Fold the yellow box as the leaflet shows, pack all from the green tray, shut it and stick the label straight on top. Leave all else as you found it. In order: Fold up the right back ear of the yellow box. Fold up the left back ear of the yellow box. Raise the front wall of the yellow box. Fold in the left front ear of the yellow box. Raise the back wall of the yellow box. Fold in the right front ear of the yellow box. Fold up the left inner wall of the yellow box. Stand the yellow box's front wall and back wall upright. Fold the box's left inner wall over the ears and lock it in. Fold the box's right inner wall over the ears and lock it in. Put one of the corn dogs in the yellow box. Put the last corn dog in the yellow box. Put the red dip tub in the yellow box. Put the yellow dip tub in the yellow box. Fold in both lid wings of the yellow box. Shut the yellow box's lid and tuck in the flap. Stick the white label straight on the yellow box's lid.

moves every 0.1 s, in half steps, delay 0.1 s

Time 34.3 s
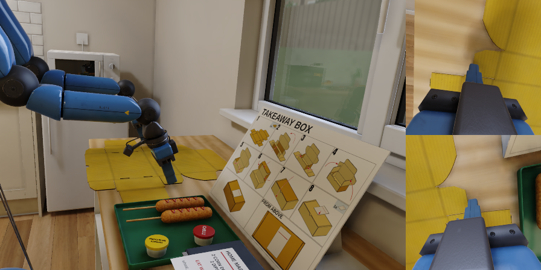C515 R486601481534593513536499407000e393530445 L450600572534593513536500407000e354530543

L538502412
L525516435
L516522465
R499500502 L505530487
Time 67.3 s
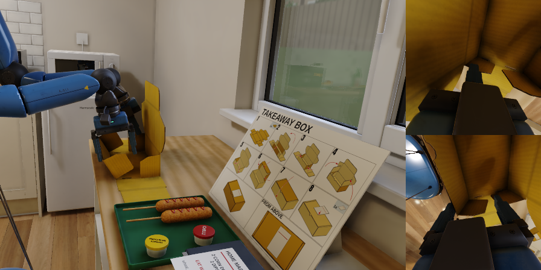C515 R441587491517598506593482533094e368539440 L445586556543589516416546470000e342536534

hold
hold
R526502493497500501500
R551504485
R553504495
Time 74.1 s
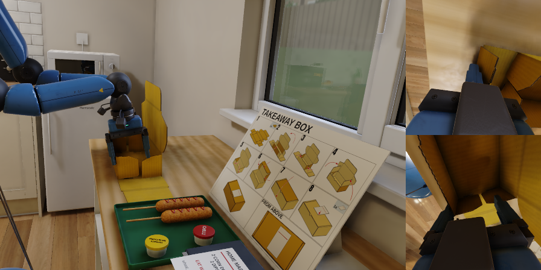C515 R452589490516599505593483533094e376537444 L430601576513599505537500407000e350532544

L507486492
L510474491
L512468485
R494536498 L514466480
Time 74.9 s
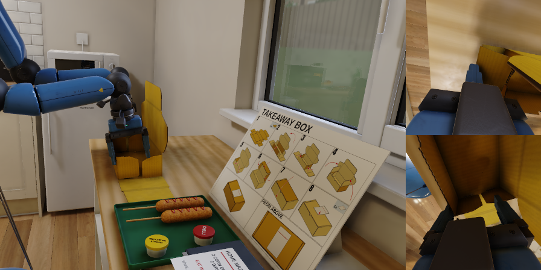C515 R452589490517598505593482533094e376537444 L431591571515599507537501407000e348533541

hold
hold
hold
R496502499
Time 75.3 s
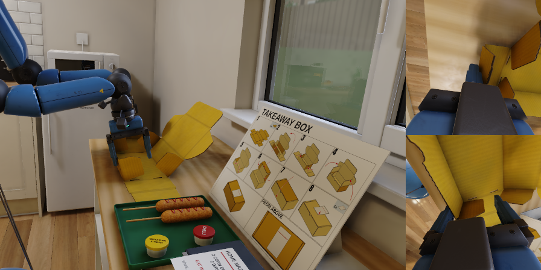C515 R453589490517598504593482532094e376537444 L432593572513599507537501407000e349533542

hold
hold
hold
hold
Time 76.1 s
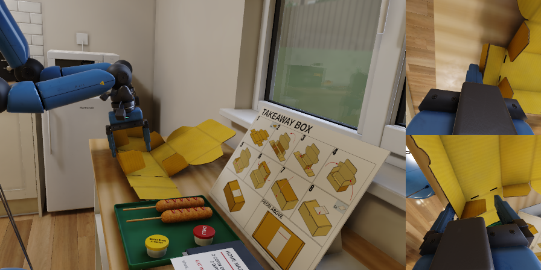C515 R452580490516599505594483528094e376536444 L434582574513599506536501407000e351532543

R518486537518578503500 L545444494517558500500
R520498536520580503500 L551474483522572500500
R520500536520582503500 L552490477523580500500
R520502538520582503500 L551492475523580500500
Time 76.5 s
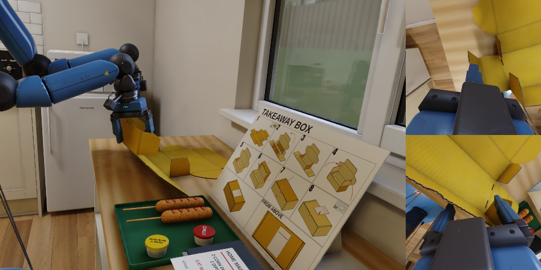C515 R454576498518598508595485473094e380535448 L443569574517598513497513401000e358528543

R520506538518580503500 L551494475522580498500
R520516538519578501500 L551496475522580498500
R519540540517568500500 L551500473523580500500
R518566537515554501500 L555510470522576500500
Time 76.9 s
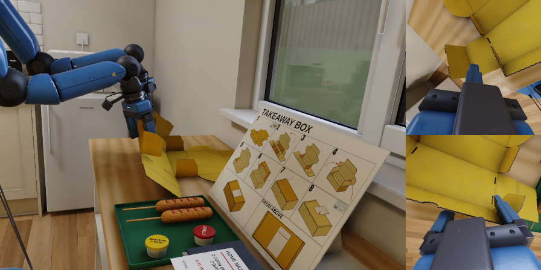C515 R459577506522597510562494422093e383532452 L455567568527595516441529425000e362526541

R514586529508532501500 L556546472516558498500
R508596523 L550572476511536498500
R506578513 L529554486504516500500
R505552504 L508518495
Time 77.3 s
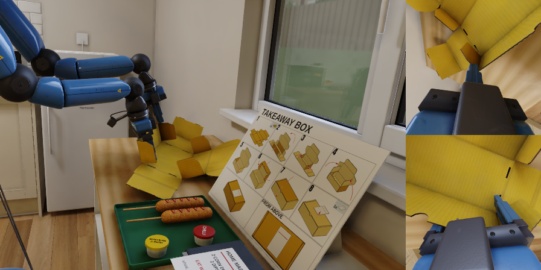C515 R462595513524597510539500408094e387530457 L466576562534593515415537462000e368523539

R502540501
R498538499502500501500
R498526499 L500500500500500500500
hold
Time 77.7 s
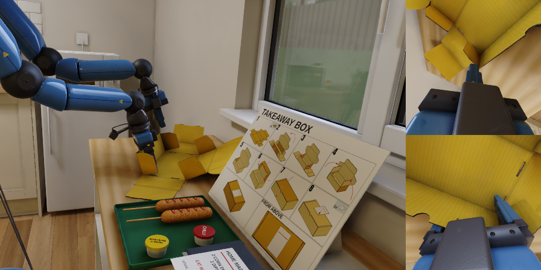C515 R463603514525596510539499408094e389528459 L467578561534593514415537463000e369522539

hold
hold
hold
hold
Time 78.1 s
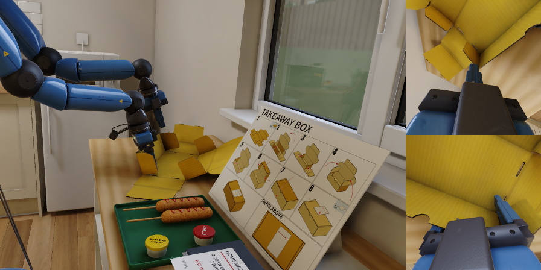C515 R463603514525596508539498408094e389528459 L467578561534593515415537463000e369522539

L502500501
L502500501
hold
hold
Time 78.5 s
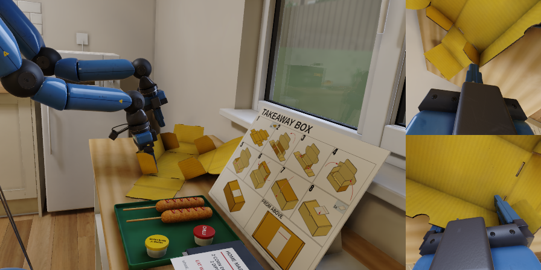C515 R463603514525596508539498408094e389528459 L467578561534593515415537463000e369522539

R500506500501494503500
R501490503497486503500
R501486503496474505500
R499488502495466507500
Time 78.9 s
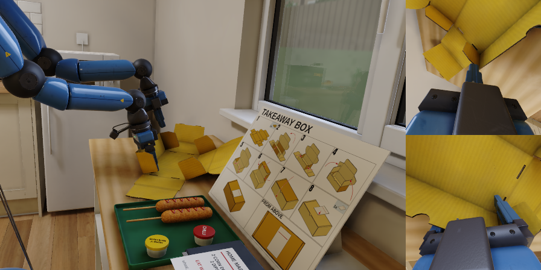C515 R464602514524597508546496411094e389528460 L467578561534593514415537463000e368522539

R496494499493458508500
R496496499490450509495
R498500499490448509500
R498504499489448511488
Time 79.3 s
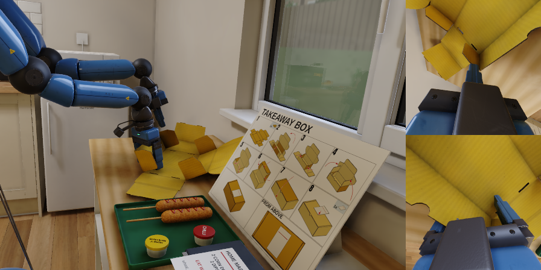C515 R463601514515599508573494432094e393525461 L467578561534593515415537463000e369522539

R500506500487448510500
R499506497488448508480
R497506497490448509500
R497504497490452509460
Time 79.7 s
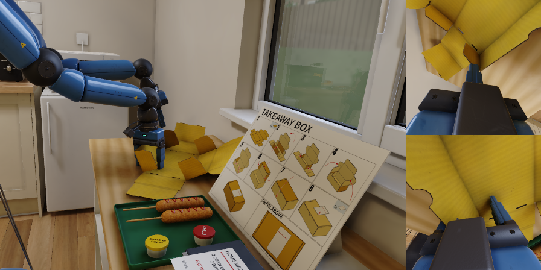C515 R463603514505600503594496466074e399520465 L467578561534593514415537463000e368522539

R501502498494470504460
R501502498497490501460
R498502499499500502460
R498500499500500500466
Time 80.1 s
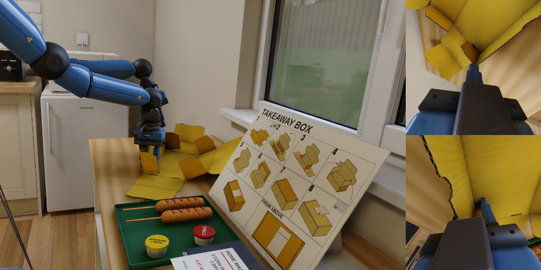C515 R463603514502600500599498484034e403516468 L467578561534593514415537463000e368522539

R500500500500500500500
hold
hold
hold
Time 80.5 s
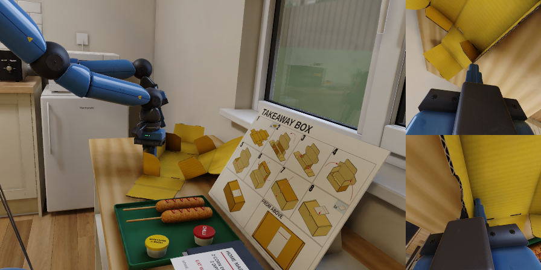C515 R463603514502600500599498484007e403516468 L467578561534593514415537463000e368522539

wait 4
R498500499
R495500496
hold
hold
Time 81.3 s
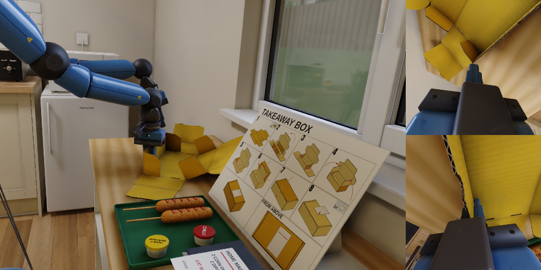C515 R463603513502600500599498484007e402517467 L467578561534593514415537463000e368522539

R496498499
R490500498500496500500 L497498503
R482500497500492500500 L494496504
R470500495502486501500 L493494506
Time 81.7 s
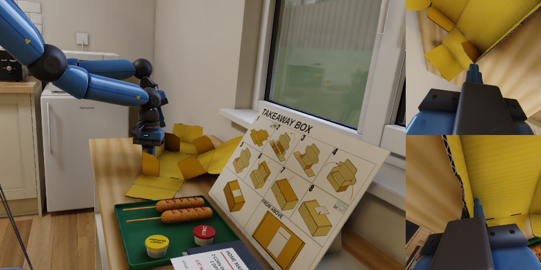C515 R462603513502600500599498485007e401518466 L467578562534593514415537463000e368522539

R460500493501480503500 L490492509500502500500
R450500491501476503500 L489492513
R446500490500474500500 L489494513500502500500
R443500487500472500500 L487498512
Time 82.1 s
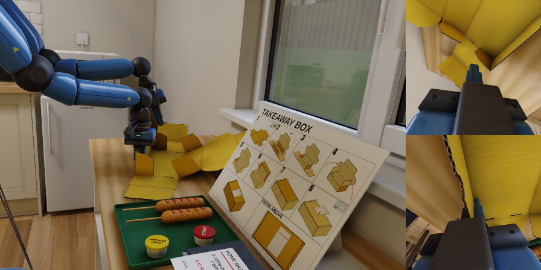C515 R453603511502600500600498499007e393525462 L465577564534593514414537464000e367524540

R443500482502472501500 L486502514502502501500
R445502481502472501500 L486504514
R450502481501474503500 L487506512501502498500
R456500485501478503500 L489506511
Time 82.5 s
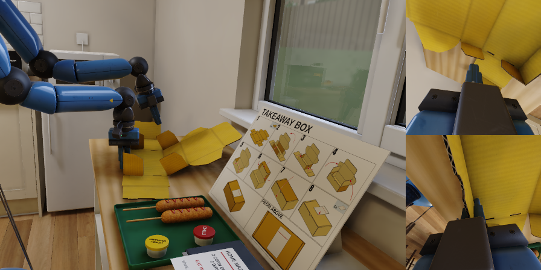C515 R441603508503600500598497521007e381533454 L462577567534593514414537465000e364525541

R464500488501482503500 L492506510500502500500
R475500492499486502500 L493506506
R483502494500492500500 L496504505
R493506497502496501500
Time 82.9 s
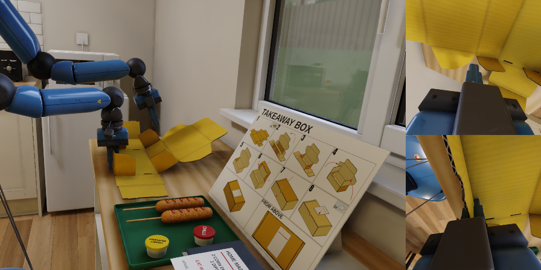C515 R433603505502600500594498535007e375536450 L460578569535593514414537466000e362526542

R496512499 L500500500
R500514500
R500518500
hold
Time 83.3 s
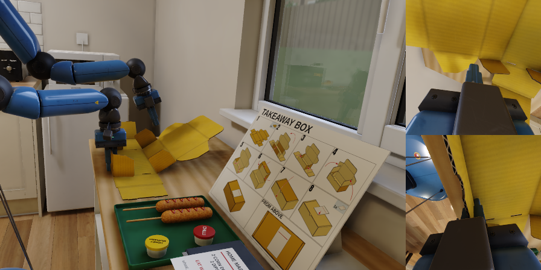C515 R432604505502600501593498536007e374536449 L460579569535593514414537466000e362526542

R498520499
hold
hold
L513524505499502502500
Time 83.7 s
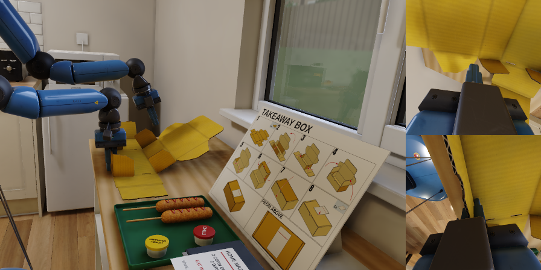C515 R432604505503600501593497536007e374536449 L460578569535593514414538466000e362526542

L521546506499502504500
L512546502498500506500
L496532499498500506500
L483516494
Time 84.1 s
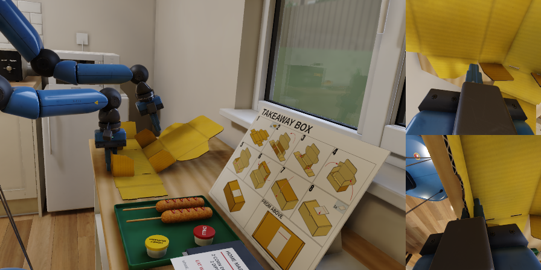C515 R432604505502600501593497536007e374536449 L462586569533594513412535467000e366524543

L474502490
L470496488501500498500
L469498490501500496500
L466502489501500496500
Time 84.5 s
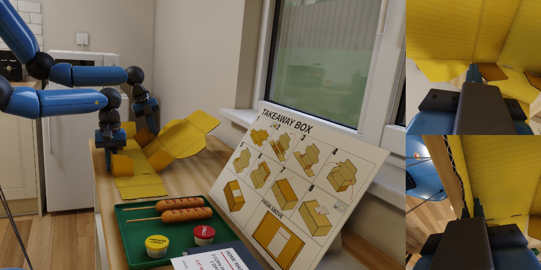C515 R432604505502600501593497536007e374536449 L457586567533594513413535467000e361527541

L464504488501500496500
L462510487502500494500
L462514487502500494500
L460518487501500498500
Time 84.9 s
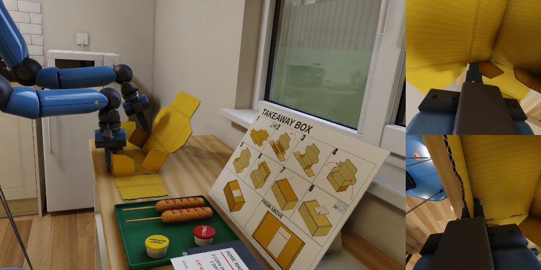C515 R432604505503600501593497536007e374536449 L450584564539591515415542468000e350533538

L462520487500500500500
L466520489
L471520491
L484524496
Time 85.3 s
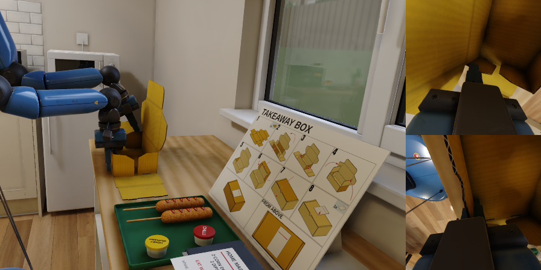C515 R432604505503600502593497536007e374536449 L441585561541590516416544469000e340537535

L493530497
L493530497
hold
hold
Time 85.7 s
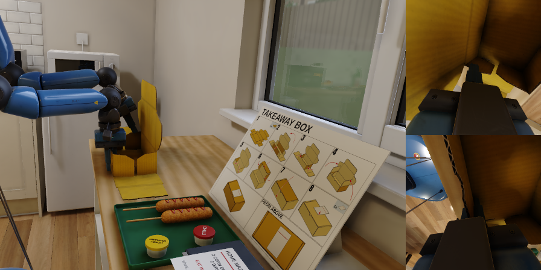C515 R432604505503600502593497536007e374536449 L440586561543589517417546469000e338537535

hold
R500504500 L494528493
R500492500499500504540 L495528490
R500490500499500502540
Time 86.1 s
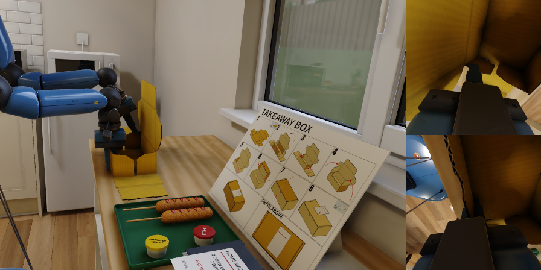C515 R432604505502600501593497536007e374536449 L440586561543589517417546469000e338537535

R502490501499500502540 L495526492496500505500
R502494501501500503540
R502498501501500503540
R502502501502500501540 L497528492
